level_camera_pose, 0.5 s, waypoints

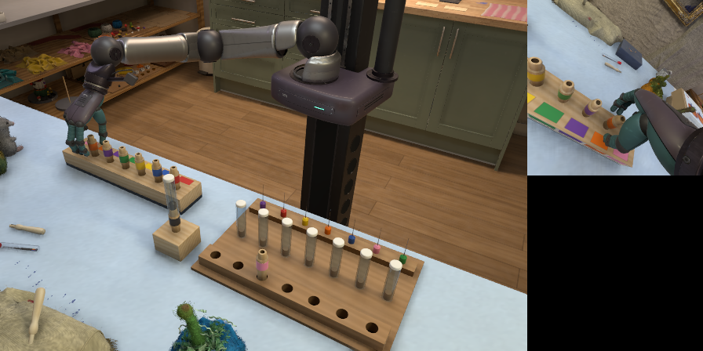R -431 591 945, 0 100 -1, -51 -1 -86, 45, tips 15 17 124, 24 76 125, 6 78 125, -10 43 59, -21 40 53. Base. Camera 666, 1 58 81, 100 -1 0
R392648486500600499449499414045t500500500i500500500m500500500r500500500l500500500 B500500500

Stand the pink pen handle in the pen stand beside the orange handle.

R400628481499600499449499414055t500495500i500506500m500504500r500497506l500500504
